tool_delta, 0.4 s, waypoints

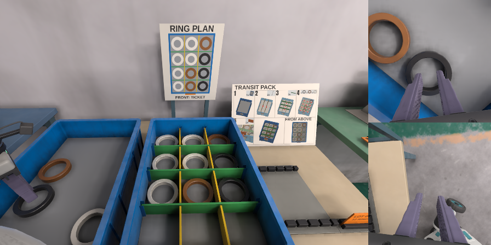R 520 337 -22, 0 100 0, -19 0 -98, 28. L -451 446 269, 0 100 0, 79 0 -61, 28. Base. Camera 1292, 0 58 81, 100 0 0

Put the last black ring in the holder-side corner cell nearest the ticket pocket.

R500500500 L498498501501500500500 B500500500
